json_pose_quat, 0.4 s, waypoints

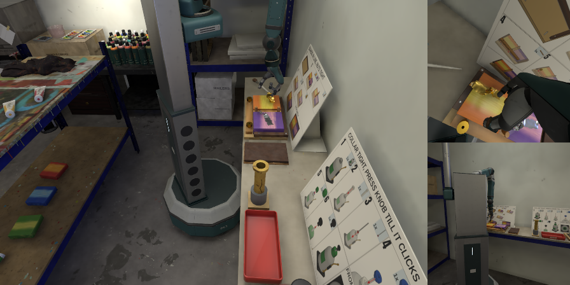R 307 -190 112, -38 33 -86, 65 -57 -50, 36, tips 15 11 125, 15 82 126, 6 44 74. Base. Camera -360 -1125 735, 29 72 -64, 91 -42 -6
{"arm": {"position": [0.307, -0.190, 0.112], "rotation": [0.238, -0.878, -0.400, 0.107], "gripper": 0.036, "thumb": [0.015, 0.011, 0.125], "index": [0.015, 0.082, 0.126], "middle": [0.006, 0.044, 0.074]}, "base": [0.000, 0.000, 0.000]}

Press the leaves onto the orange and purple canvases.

{"arm": {"position": [0.304, -0.198, 0.109], "rotation": [0.240, -0.879, -0.399, 0.107]}}
